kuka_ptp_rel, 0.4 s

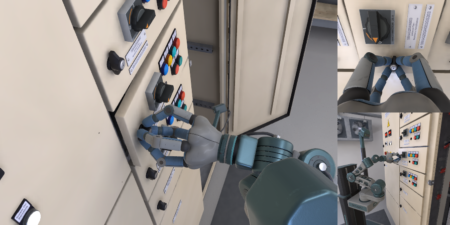R joints 4 -12 -78 138 -44 23 -116, 357 230 1304, 67 74 0, -52 46 -72, 19, tips 0 -20 155, 20 0 156, 0 18 156, -20 0 156. Torso joints 537. Camera -99 299 1933, 60 -16 -78, -40 -91 -12

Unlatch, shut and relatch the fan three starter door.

PTP_REL {A1 -8.67, A2 9.66, A3 1.21, A4 0.14, A5 1.72, A6 -0.15, A7 5.20}
GRIP(4.1)
SET_index({index_x -0.1, index_y 1.0, index_z -0.1})
SET_ring({ring_x 0.7, ring_y 1.0, ring_z -0.5})
